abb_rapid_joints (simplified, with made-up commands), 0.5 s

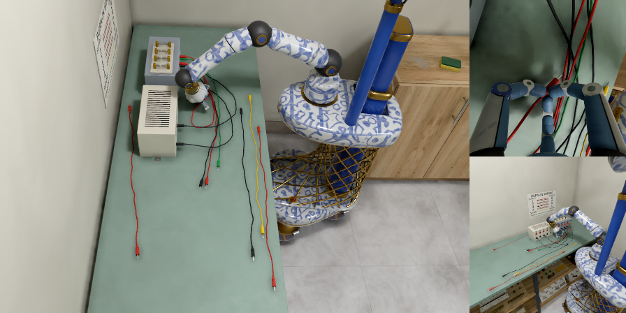R joints -11 58 9 69 -30 80 -152, 557 45 19, -26 -46 -85, -96 4 27, 6, tips 0 -12 132, 9 5 131, -10 6 131. Torso joints 488. Base. Camera 438 1528 1397, -2 -65 -76, -100 -6 7
MoveAbsJ [-11.0,58.0,9.1,69.4,-29.6,79.8,-151.9], v10, fine, tool0;
g_MoveTo 6.3;
Set_thumb [0.0,-11.8,131.5];
Set_index [8.9,5.4,130.7];
Set_middle [-9.7,5.7,130.8];
Set_torso [487.9];
Set_base [0.0,0.0,0.0];

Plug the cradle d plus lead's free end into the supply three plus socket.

MoveAbsJ [-11.6,55.1,9.9,65.8,-28.9,86.0,-153.8], v150, fine, tool0;
g_MoveTo 2.2;
Set_thumb [0.0,-10.2,130.4];
Set_index [8.0,4.6,130.9];
Set_middle [-7.2,3.3,129.2];
Set_base [0.1,0.0,0.0];
